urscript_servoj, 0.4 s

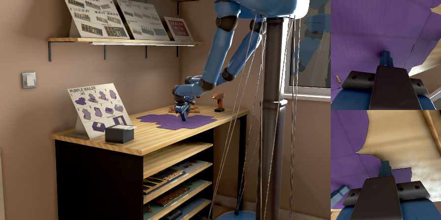R joints 2 27 58 0 -80 -6, 602 -234 33, 7 0 -100, 6 -100 0, 0. L joints -23 18 64 23 -72 21, 509 -54 15, 4 -42 -91, 5 -90 42, 0. Torso joints 845. Base. Camera -871 2056 493, 58 -80 -16, -81 -59 1
servoj([0.0368, 0.4649, 1.0095, 0.0042, -1.4041, -0.0996]) # right
rq_move(255) # right
servoj([-0.3929, 0.3160, 1.1191, 0.4087, -1.2487, 0.3622]) # left
rq_move(255) # left
set_torso([0.845])
set_base([0.000, 0.000, 0.0000])

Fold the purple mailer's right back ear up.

servoj([-0.0047, 0.4109, 1.1534, 0.0064, -1.4483, -0.0575]) # right
rq_move(253) # right
servoj([-0.3964, 0.3265, 1.0692, 0.4127, -1.2238, 0.3529]) # left
set_torso([0.844])
set_base([0.000, 0.000, 0.0003])
